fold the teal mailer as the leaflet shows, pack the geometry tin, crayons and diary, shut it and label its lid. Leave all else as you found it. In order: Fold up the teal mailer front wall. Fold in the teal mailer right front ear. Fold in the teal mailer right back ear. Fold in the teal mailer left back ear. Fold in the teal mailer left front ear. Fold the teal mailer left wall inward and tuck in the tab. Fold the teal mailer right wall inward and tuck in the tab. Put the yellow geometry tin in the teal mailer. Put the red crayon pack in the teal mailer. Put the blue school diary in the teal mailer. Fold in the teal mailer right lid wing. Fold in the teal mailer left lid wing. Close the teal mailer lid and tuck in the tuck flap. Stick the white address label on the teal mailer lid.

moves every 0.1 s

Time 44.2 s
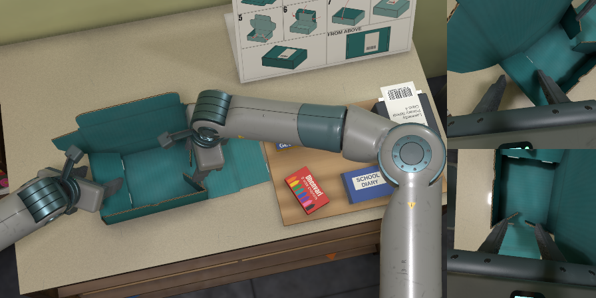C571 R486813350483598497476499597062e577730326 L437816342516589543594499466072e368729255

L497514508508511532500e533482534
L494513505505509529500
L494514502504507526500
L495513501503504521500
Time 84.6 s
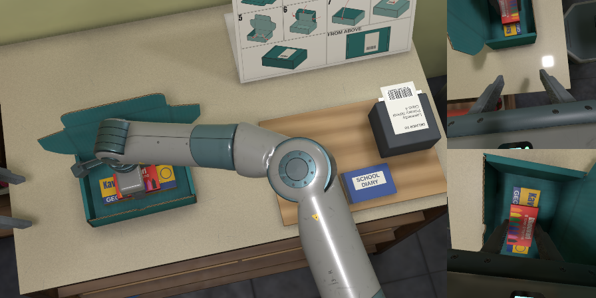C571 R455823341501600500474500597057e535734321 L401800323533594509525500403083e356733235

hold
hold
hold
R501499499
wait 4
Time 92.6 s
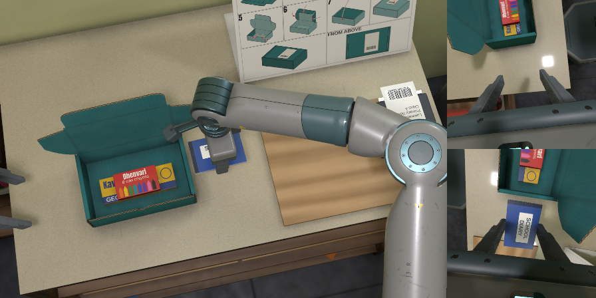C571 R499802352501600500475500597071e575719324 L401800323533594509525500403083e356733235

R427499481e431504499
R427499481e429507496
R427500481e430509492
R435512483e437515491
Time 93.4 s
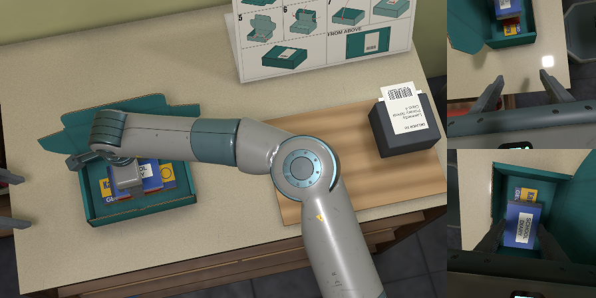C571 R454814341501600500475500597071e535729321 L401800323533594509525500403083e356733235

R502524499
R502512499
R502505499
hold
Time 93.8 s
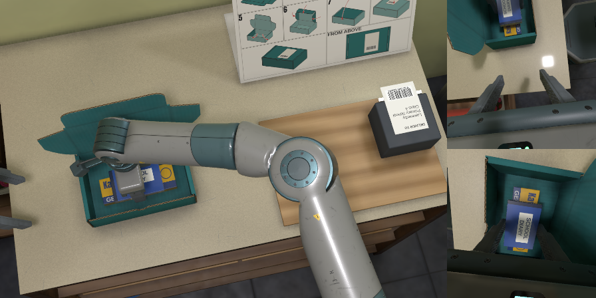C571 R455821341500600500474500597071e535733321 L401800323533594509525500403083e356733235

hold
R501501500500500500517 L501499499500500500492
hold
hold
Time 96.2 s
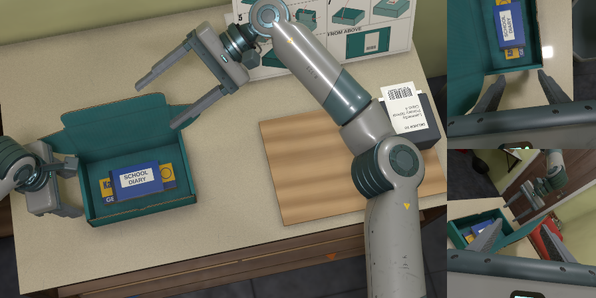C571 R469763362421535450440441553088e574754328 L425807329518598504525500403075e368728254

R496489515488497507500 L506517501
L503514500
L502512499
L501510499
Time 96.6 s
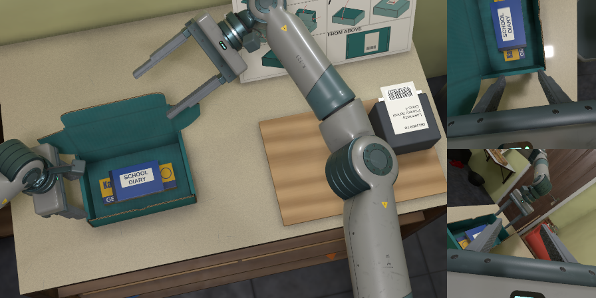C571 R468761366421528445441442556088e563753328 L426812330517598505525500403075e369730256

L501508499
hold
hold
hold
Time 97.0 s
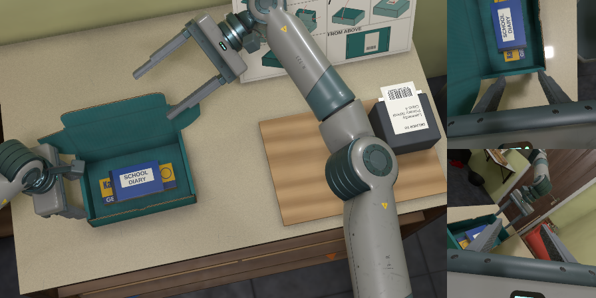C571 R468761365421528446441442556088e563753328 L426812330518598505525500403075e369731256

hold
R497513499503500502487
R494526499508500503500
R494533498518500505500
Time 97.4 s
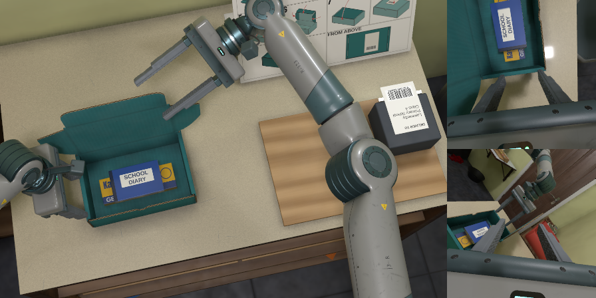C571 R467766365420529447442438553075e563756328 L426812330518598505525500403075e369731256

R496529496528500507500
R499520494535500509500
R502512492538500510500e547511497
R503506490539500510500
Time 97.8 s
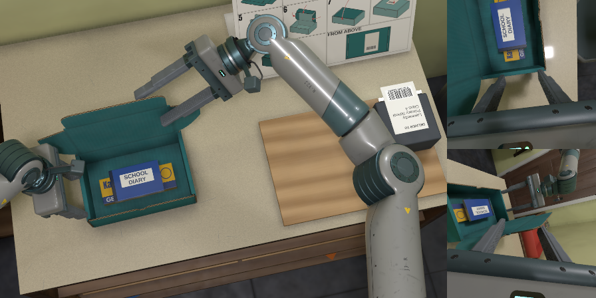C571 R466773364417538459449418527075e577762328 L426812330518598505525500403075e369731256

R504506488540500510500
R505509488540499510500
R505514488540499510500
R505523489538499509500
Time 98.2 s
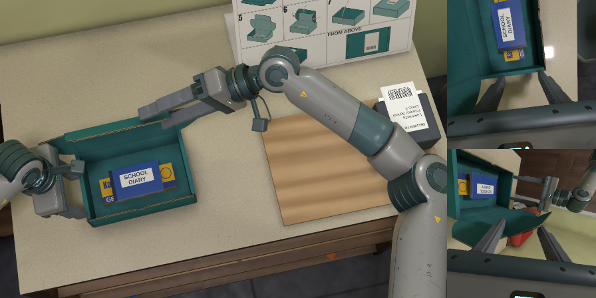C571 R467775360412542479460409485075e593766325 L426812330518598505525500403075e369731256

R504532490534499508500
R503538495
R501540499507499501500
R500529501
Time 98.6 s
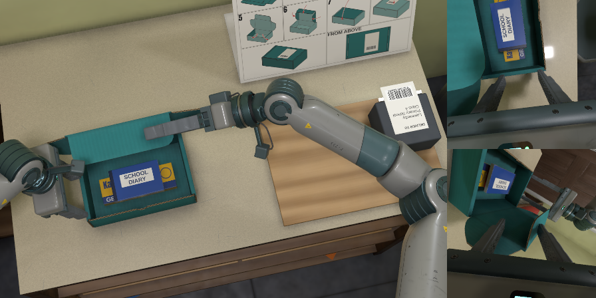C571 R468787357408539490468414460076e601776320 L426812330518598505525500403074e369731256

R502514501e499505499
R509501503501500499500e507495499
R520489505e513489499
R537482507498501498500
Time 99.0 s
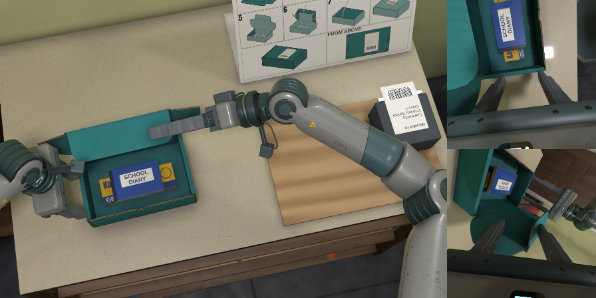C571 R471786358408539490468415459075e603776320 L426812330518598505525500403074e369731256

R551482508492501497500
R559490508484502495500
R557499508477505493500
R543504507473511491500
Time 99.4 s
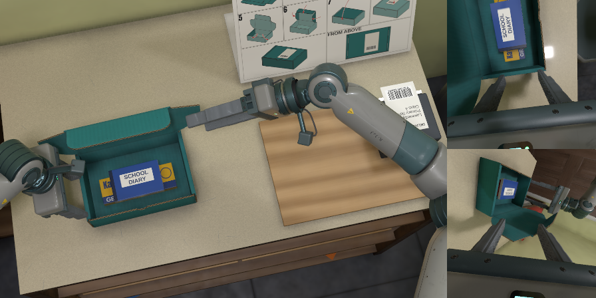C571 R491783361411543487461411479075e614772317 L426812330518598505525500403074e369731256

R528506506470516488500
R516507505470520486500e509475500
R510507505470522486500e505472502
R508507505470523486500
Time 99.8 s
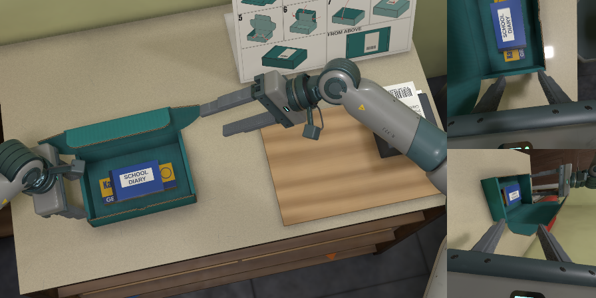C571 R497785363415553490447418522075e618764316 L426812330518598505525500403074e369731256

R506507505470523486500
R505507505471523485500
R504507504471523485500
R505507504471523485500
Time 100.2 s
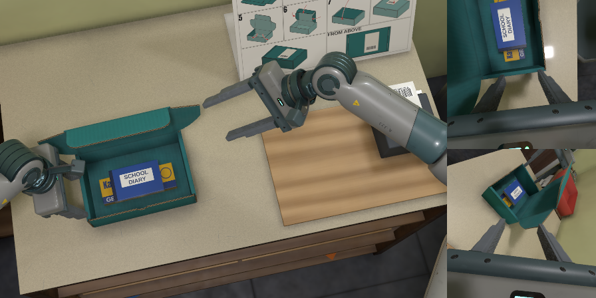C571 R498788365422563492445440558075e617755317 L426812330518598505525500403074e369731256

R505507504471523485500
R505507505471523485500
R504507505471523486500e480478508
R504506504473522486500e479481508
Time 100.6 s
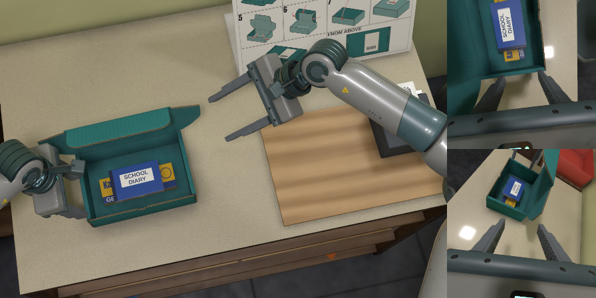C571 R500791367433573487461480590075e611748320 L426812330518598505525500403074e369731256

R503505506477520488500e477484509
R496505518485513492500
R488506533
R481506544
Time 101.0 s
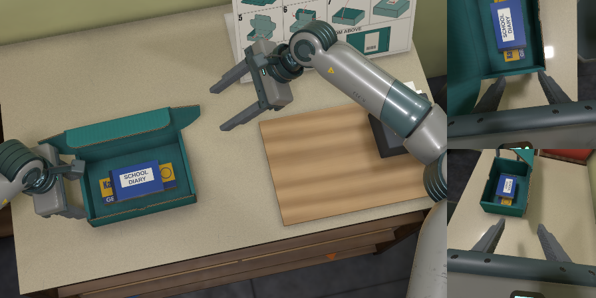C571 R499792372438576484474500597075e602744323 L426812330518598505525500403074e369731256

R476507546
R468508535
R462510517
R469509491
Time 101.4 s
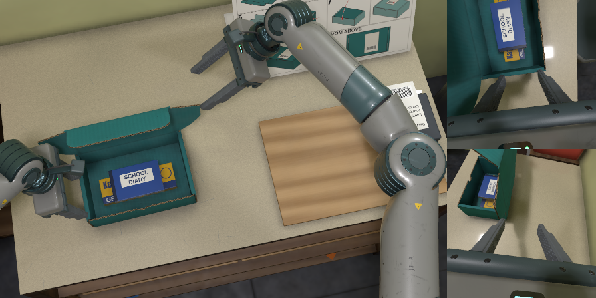C571 R487796385438576483474500597075e582747328 L426812330518598505525500403074e369731256

R481506469
R491503454
R491500449500500500500
R478500456e509493498
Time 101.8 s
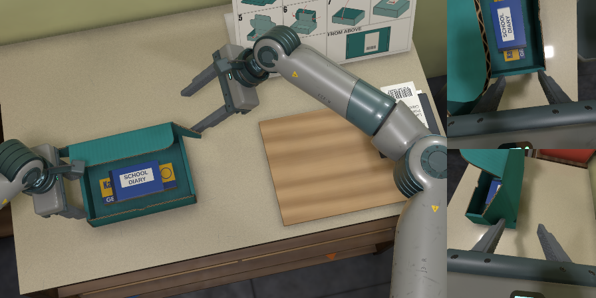C571 R484797372438577484475499597075e590747327 L426812330517598505525500403075e369731256

R463499467e486493502
R455499481e469497505
R456499490
R470500498
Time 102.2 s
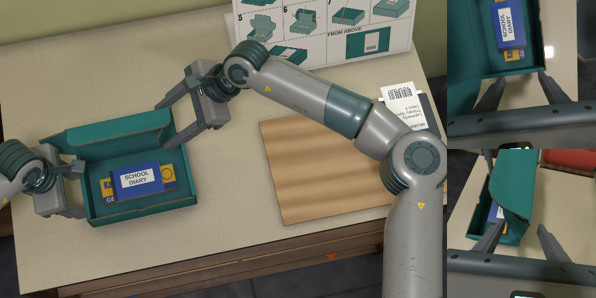C571 R469797363438577483474500597075e583744328 L426812330518598505525500403075e369731256

R485500499
hold
hold
hold
hold
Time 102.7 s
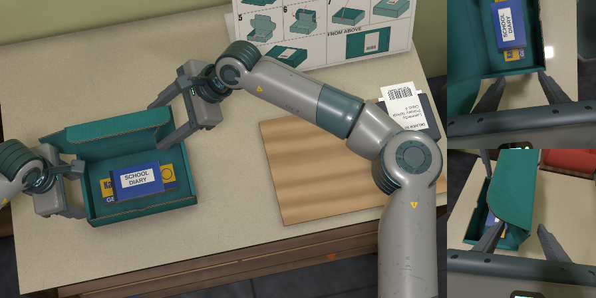C571 R467797363438577483474500597075e580745328 L426812330518598505525500403075e369731256

hold
hold
R500500501
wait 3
R501500500500500500460
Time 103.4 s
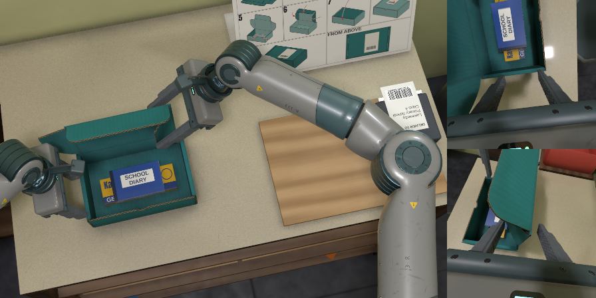C571 R467797364438577483474500597075e579745328 L426812330518598505525500403075e369731256

R501500500500500500460
R501500500500501500460
R500500500500501500473
hold
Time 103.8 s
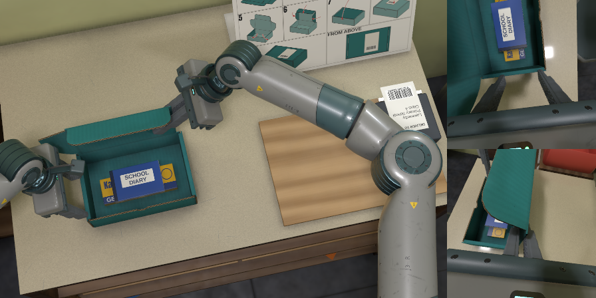C571 R467797364438577483474500597009e579745328 L426812330518598505525500403074e369731256

R500499500501500500500
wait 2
R500499500500500500540
R501499500500500500540
R500500500500500500540
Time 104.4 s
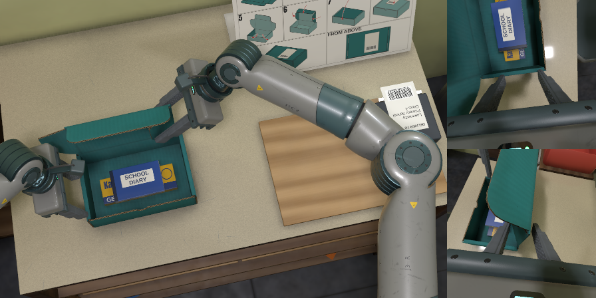C571 R467797364438577483474500597049e579745328 L426812330518598505525500403074e369731256

R500500499501500500525
hold
hold
R503499499
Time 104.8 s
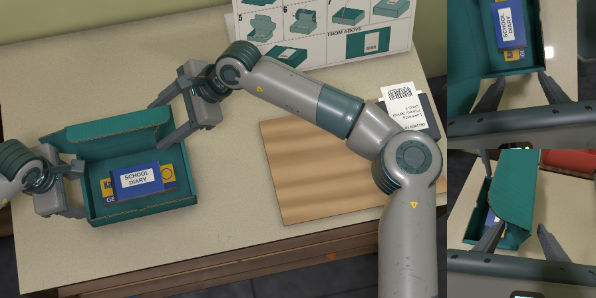C571 R467797364438577484474500597074e580745328 L426812330518598505525500403074e369731256

R515499497500501500500
R530499495500501498500
R546496494501501493500
R555495491503501487500 L500506498
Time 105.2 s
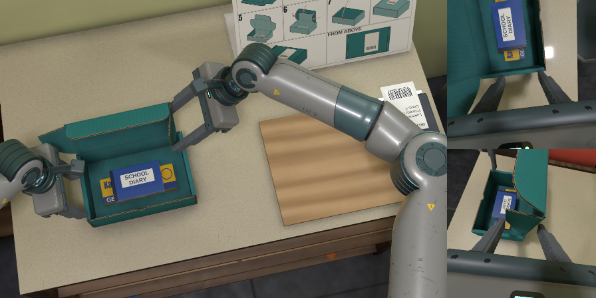C571 R478796362442580485475500597074e587743327 L426812330518598505525500403075e369731256

R550498479505501481500 L500496498
R538506465506500477500 L498485498500500500500
R521517456506500475500e488464497 L491478496502500493500
R507526456506500475500e469470501 L481475495505500484500
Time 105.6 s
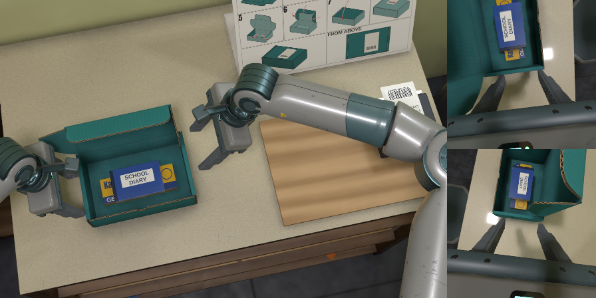C571 R490800351464593492476499597074e594732324 L425808329522597505525500403075e368730254

R495532467505500478500e455482505 L470475497507501476500
R488533481503500482500e452494506 L462474502507501471500
R490527493502500489500 L460472506507500471500
R495520498 L462473510507500473500
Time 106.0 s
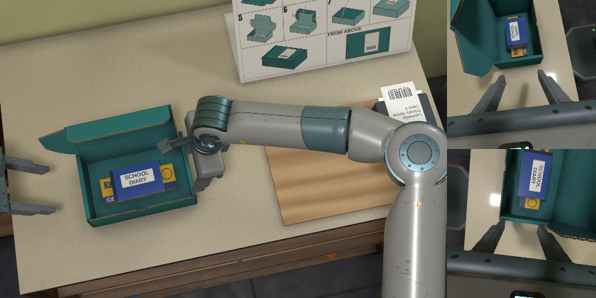C571 R486810344482598496476500597074e579727325 L413800330549586512524500403075e357738240

R501513499 L473479523505500482500
R502510499 L483488537503500491500e515506531
R502509499 L491496549
L491500554
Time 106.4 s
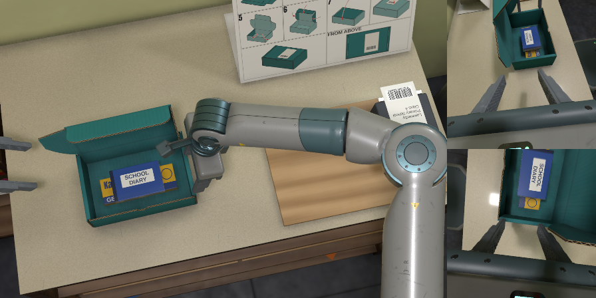C571 R486812345483598496476500597074e578728326 L405794341563576516524500403075e360742245

L491501554
L492501553
L504503546
L519506538
